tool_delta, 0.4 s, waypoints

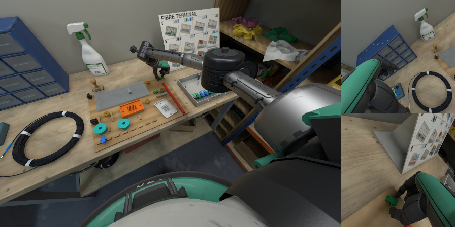R -55 440 581, -1 100 0, 60 1 80, 13, tips 15 27 124, 15 66 125, 6 43 74, -10 40 66, -22 39 59. L -463 64 133, 1 100 0, 45 0 -89, 96, tips 15 12 123, 21 -106 124, 4 -106 125, -13 -107 122, -28 -104 102. Base. Head -18 52. Camera 1365, 1 82 57, 100 -2 0

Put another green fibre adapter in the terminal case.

R500500503500500500496t500504500i500496500m500500500r500501500l500500500 L500500500 B500500500
